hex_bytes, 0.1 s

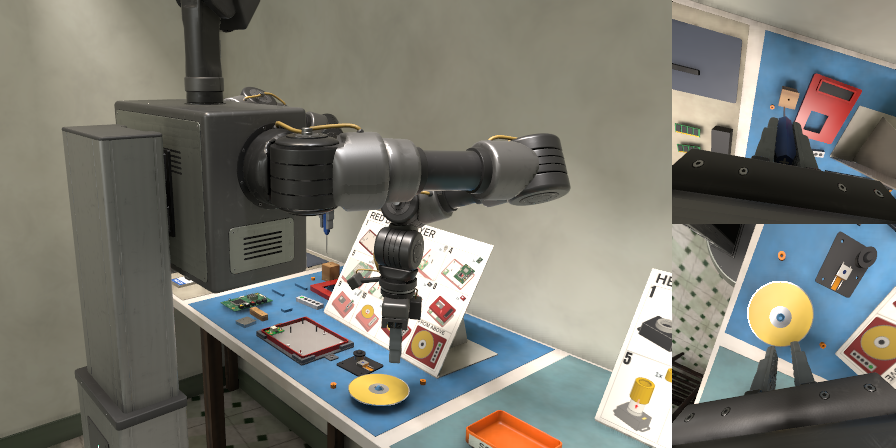R 116 522 1040, 0 100 0, 18 0 98, 20. L -26 447 1729, 1 100 -1, 63 -2 -77, 19. Base. Camera 622, 0 25 97, 100 -1 0

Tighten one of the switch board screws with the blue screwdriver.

800800800800800800D207F47ED7FC800800800FF97F080084D
